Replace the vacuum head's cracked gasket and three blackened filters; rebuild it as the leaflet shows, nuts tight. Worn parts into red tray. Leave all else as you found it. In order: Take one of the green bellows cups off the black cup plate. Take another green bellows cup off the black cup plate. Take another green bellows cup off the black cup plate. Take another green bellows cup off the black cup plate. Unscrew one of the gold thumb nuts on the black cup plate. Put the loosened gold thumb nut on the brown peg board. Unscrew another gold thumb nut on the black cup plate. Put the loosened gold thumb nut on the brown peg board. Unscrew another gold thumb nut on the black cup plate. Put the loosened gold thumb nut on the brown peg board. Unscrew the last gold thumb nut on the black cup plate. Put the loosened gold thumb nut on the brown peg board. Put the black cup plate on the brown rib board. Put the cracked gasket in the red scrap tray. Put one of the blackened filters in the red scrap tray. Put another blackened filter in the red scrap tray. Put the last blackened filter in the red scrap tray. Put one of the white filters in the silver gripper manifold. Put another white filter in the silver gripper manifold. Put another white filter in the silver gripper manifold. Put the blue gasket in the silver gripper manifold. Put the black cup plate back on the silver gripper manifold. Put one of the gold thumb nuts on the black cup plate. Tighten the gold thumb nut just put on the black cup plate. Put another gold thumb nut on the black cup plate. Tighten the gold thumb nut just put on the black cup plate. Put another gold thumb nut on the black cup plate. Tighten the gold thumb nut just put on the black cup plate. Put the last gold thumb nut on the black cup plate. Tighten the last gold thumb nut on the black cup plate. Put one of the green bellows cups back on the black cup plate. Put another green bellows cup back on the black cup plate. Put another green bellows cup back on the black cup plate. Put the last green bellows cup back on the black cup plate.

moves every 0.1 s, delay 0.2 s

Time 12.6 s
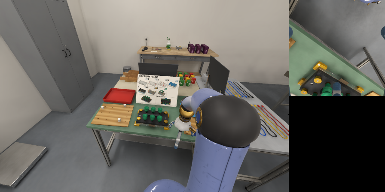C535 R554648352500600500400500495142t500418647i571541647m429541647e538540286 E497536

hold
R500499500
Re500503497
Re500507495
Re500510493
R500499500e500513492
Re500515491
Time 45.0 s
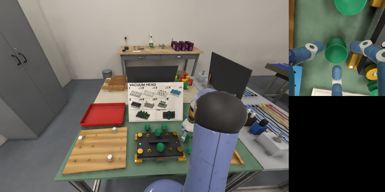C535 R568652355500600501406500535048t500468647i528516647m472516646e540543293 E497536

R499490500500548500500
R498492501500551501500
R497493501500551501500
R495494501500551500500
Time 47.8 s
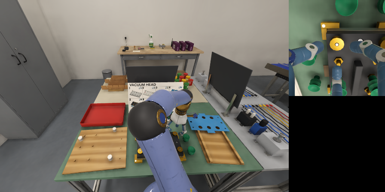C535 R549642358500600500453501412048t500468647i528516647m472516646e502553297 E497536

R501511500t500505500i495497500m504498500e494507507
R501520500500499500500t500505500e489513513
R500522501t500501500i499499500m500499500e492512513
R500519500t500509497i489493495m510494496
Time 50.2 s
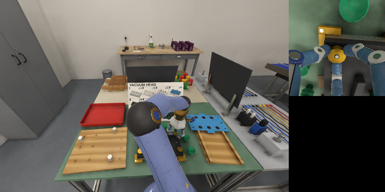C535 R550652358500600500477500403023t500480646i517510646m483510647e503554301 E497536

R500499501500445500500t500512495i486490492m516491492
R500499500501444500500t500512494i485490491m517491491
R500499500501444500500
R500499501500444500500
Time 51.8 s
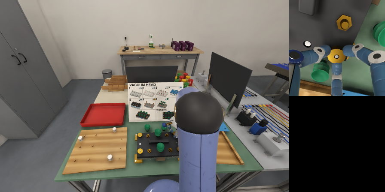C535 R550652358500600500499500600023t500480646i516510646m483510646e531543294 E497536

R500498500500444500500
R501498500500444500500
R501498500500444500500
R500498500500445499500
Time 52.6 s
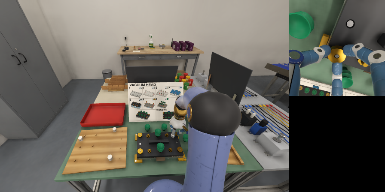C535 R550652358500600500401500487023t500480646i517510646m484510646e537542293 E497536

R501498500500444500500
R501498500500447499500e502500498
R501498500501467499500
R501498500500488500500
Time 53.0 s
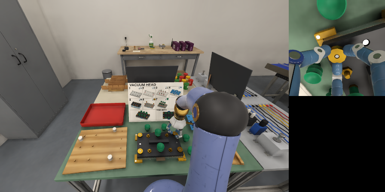C535 R550652358500600500443500418023t500481646i517510646m483510646e540542292 E497536

hold
hold
R500500500500500500500
hold
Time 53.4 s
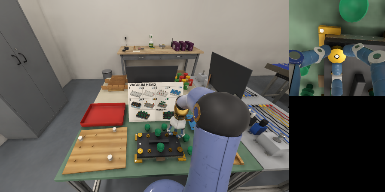C535 R550652358500600500461500408023t500481646i517510646m483510646e540542292 E497536

hold
hold
R501499500500502500500t500510496i488490493m513491493
R501498501501504500500t500504498i495496497m506496497
R501498501501509500500t500499500i500501500m499500500
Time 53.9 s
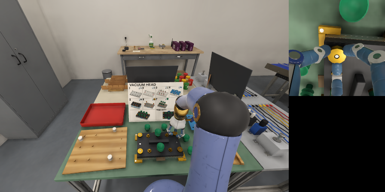C535 R550652358500600500461500408023t500481646i517510646m483510646e540542292 E497536

R501498501500516500500i501501500m499500500
R501499501500532500500t500498500i501501500m499500500
R500500500500548500500t500497500i501501500m499500500
R500500499500555500500t500496500i502501500m498501500
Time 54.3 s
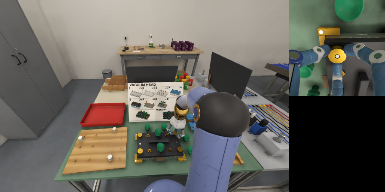C535 R550651358500600500443500418027t500479646i519511647m481511647e539542292 E497536

R500500500500556500500t500498500i502501499
R499500500500556501500
R499500500500555501500i501501500m498501500
R500500500500556500500t500499500
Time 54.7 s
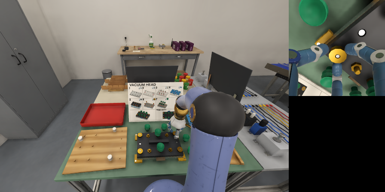C535 R550652358500600500401501485032t500476646i521512646m480512647e537542292 E497536

R500500500500556500500i501501501
R500499500500556501500t500498500
R500499500500556501500e490501502
R500500500500555500500
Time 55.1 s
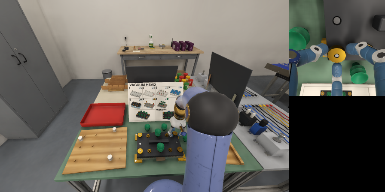C535 R550652358500600500423500564035t500475646i522513647m478513647e534542293 E497536

R500500500500556500500
R500500500500556501500
R500500500500556501500
R500500500499555500500
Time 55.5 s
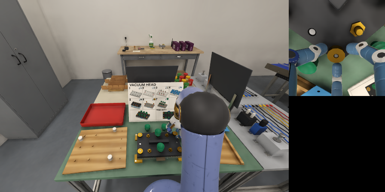C535 R550652358500600500497500600036t500474646i522513647m478513647e530543294 E497536

R500500499500556500500
R500500500500556500500
R500500500500556500500e486503503
R499500500500556500500
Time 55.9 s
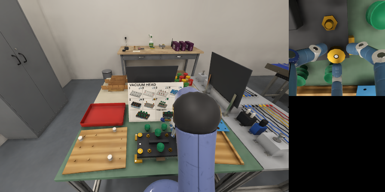C535 R550652358500600500572500569036t500474646i522513647m478513647e527544294 E497536

R499500500500556500500
R500500500500555500500
R500500500500555500500
R500500499500556500500e482507503
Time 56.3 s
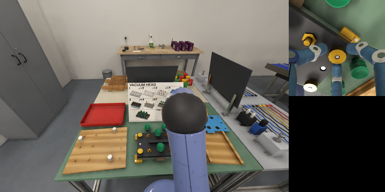C535 R550652359500600500600500492036t500474646i522513647m478513647e520546296 E497536

R500500499500555500500
R499500500500556500500
R500500500500556500500
R500500500500555500500
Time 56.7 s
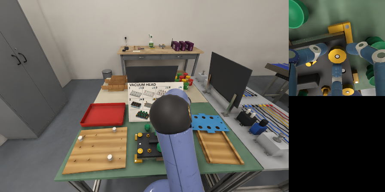C535 R550651358500600500560500420036t500474646i522513647m478513647e513548298 E497536

R500500500500555500500
R500500500500556500500e474517510
R500501500500552500500e472521512
R499501500499532500500
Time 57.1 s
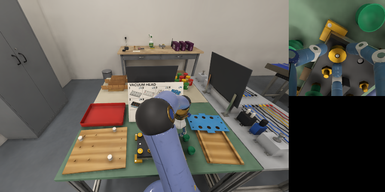C535 R550651358500600501481501402036t500474646i522513647m478513647e503554301 E497536

hold
R501500500500501500500
hold
R500499500500500500500t500502501i497498500m503498500
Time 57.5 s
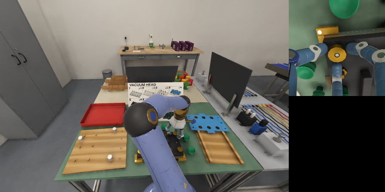C535 R549652358500600500444500417036t500474646i522513647m478513647e498558303 E497536

Rt500504501i495497500m505497500
hold
Rt500506500i495497500m505497500
Rt500506500i499499500m505497500
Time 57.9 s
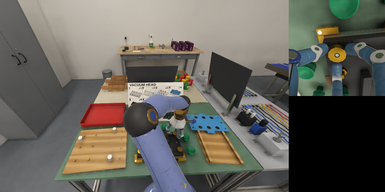C535 R549651358500600500444500417028t500477647i519511647m481511647e498558303 E497536

Rt500501499m505497499
Rt500504498i494496497m505497497
Rt500509496i487493494m510494494
R500501500500496500500t500511496i485491493m512493494
R500500500500476500500i486492493m511494494
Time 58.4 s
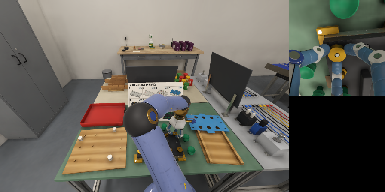C535 R549652358500600500444500417024t500479647i518511647m484509647e498558303 E497536

R500500500500455500500t500510496
R500500500500445500500t500511495i486490492m514494493
R500499500500443500500t500512495i484489492m516493492
R500499500501443500500t500513494i483487490m517492491
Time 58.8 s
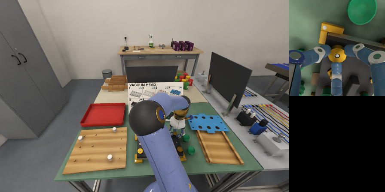C535 R549652358500600500498500400023t500481647i517511647m484509646e505553300 E497536

R500499500501442500500
R500499501500444500500m517492491
R500499501500443500500e518493496
R500499501500443500500
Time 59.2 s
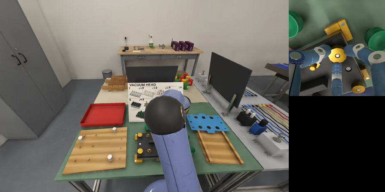C535 R549652358500600500574500433022t500481646i517512647m484509646e515548297 E497536

R500499501500444500500
R500499502500443501500
R500499502500443501500
R499499501501442500500i484486491m519493491
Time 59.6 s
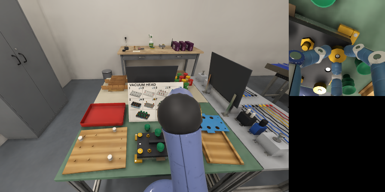C535 R550652358500600500599500512022t500481646i516512647m483509647e522545295 E497536

R499499501501442500500
R499499501500443500500
R499499501499443500500
R499499501500443500500i485486490m520494490
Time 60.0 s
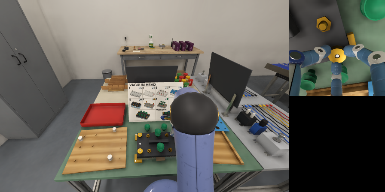C535 R550652358500600500555500584022t500481646i516511647m483509647e528543294 E497536

R498499501500443500500
R498499501500443500500
R498499500499444500500e504500499
R498499500499443500500
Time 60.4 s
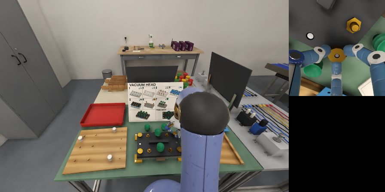C535 R550652358500600500472500596022t500480647i517510647m484509647e532543293 E497536

R498499500500443500500
R499499499500443500500
R499499499500443500500
R499499499499443500500
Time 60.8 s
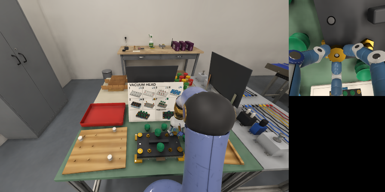C535 R550651359500600500409500541022t500480647i517510647m484509646e534542293 E497536

R499499499500442500500
R500499499500443500500
R500499499500443499500m518495491
R500499499500443499500
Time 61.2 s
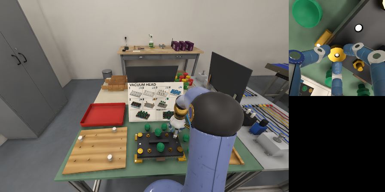C535 R549651359500600500409500458022t500480647i518510647m485509646e537542292 E497536

R501499499500447500500
R501499499500467500500
R501499500500488500500
hold
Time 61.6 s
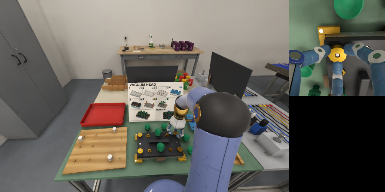C535 R549651358500600500459500409022t500481646i518510647m485510646e540542291 E497536

hold
R501499500500502500500t500509496i486491493m513495494
R501499500500504500500t500503499i495497498m505498498
R501499500500509500500t500499500i501500500m499500500
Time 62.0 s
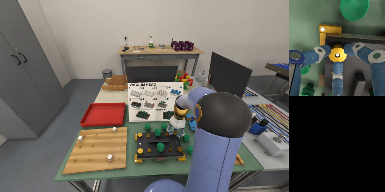C535 R549651358500600500460500408023t500481646i519510647m485510646e540542292 E497536

R501499500500517500500t500499500i501500500m499500500
R501499500500533500500t500498500i501501500m499501500
R501500499500548500500t500498499i501501499m498501499
R500500500500554501500t500495499i503503499m494502499e491500502
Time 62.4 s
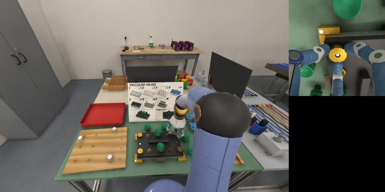C535 R549651358500600500436501423027t500478647i521511647m483512647e539542292 E497536

R500500500500556501500t500496500m493502499
R500500500500556500500i502501500
R500500500500556500500m498500500
R500500500500556501500
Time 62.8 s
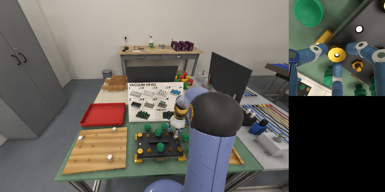C535 R550651358500600500400500495036t500474646i523513647m478514646e536542292 E497536

R500500500500556501500i499500500
R500500500499555500500
R500500500499555500500
R500500500500555500500
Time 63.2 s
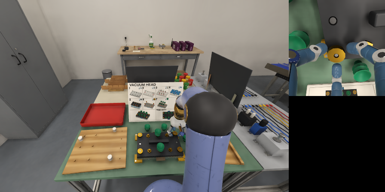C535 R549651358500600500430500571036t500474647i523513647m477513646e533543293 E497536

R500499500500556500500
R500499500500555500500e489502502
R500500500500556500500
R500500500500555500500
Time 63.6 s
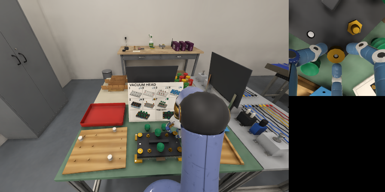C535 R549651358500600499506501600036t500474647i522513647m477513646e530543294 E497536

R500500500501556500500
R500500500501555500500
R500500500500556501500
R500500500500555501500e486504504
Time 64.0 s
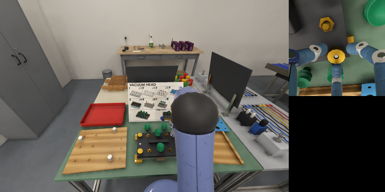C535 R550651358500600500578500562036t500474647i522513647m477513646e526544294 E497536

R500500500500556500500
R499500500500556500500
R500500500500555500500
R500500500500555500500
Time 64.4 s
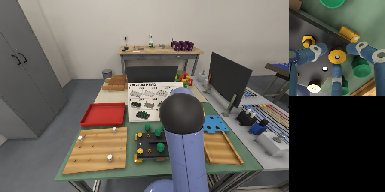C535 R549651359500600500599500483036t500474647i522513647m477513646e520546296 E497536

R499500500500555500500
R499500500500556500500e478510506
R500500500500556500500
R500500500500555500500
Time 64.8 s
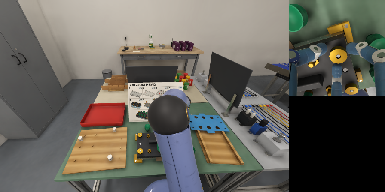C535 R549651359500600500553500415036t500474647i522513647m477513646e512549298 E497536

R500501500500555500500
R500501500499555501500
R500500500499551501500
R500500500500533500500
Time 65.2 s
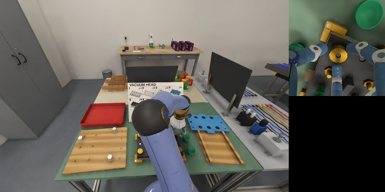C535 R549651359500600500473500404036t500474647i522513647m477513646e503555301 E497536

hold
hold
hold
R500499500500500500500t500505500i496498500m503498501
